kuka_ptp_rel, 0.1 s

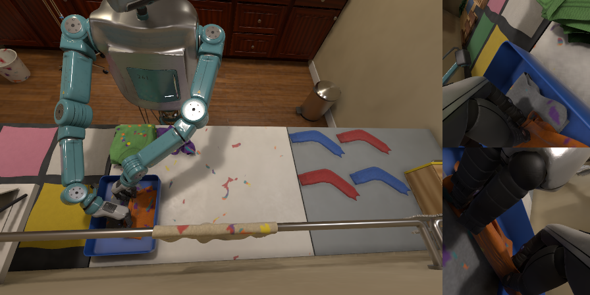R joints 72 6 -56 22 104 -48 -108, 698 -88 45, 48 12 -87, 4 99 16, 0, tips 15 37 124, 21 52 126, 3 51 126. L joints 82 -6 -96 47 83 -44 -37, 583 -89 41, 28 18 -94, -11 98 16, 2, tips 14 -34 124, 21 -51 125, 3 -52 125. Torso joints 301. Base. Camera 781 212 905, -45 9 -89, 3 100 9

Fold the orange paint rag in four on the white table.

R: PTP_REL {A1 -0.03, A2 0.73, A3 -0.14, A4 1.09, A5 -0.14, A6 -0.13, A7 0.62}
R: GRIP(22.9)
R: SET_thumb({thumb_x -0.3, thumb_y -6.2, thumb_z 0.7})
R: SET_index({index_x -0.3, index_y 5.0, index_z 1.1})
R: SET_middle({middle_x 0.1, middle_y 6.5, middle_z 0.4})
L: PTP_REL {A1 -0.26, A2 -0.63, A3 1.02, A4 -0.71, A5 -0.82, A6 -0.54, A7 -0.20}
L: GRIP(21.7)
L: SET_thumb({thumb_x -0.3, thumb_y 5.5, thumb_z 0.8})
L: SET_index({index_x -0.4, index_y -5.0, index_z 0.0})
L: SET_middle({middle_x 0.2, middle_y -1.3, middle_z -1.3})
SET_torso({t1 -2.0})
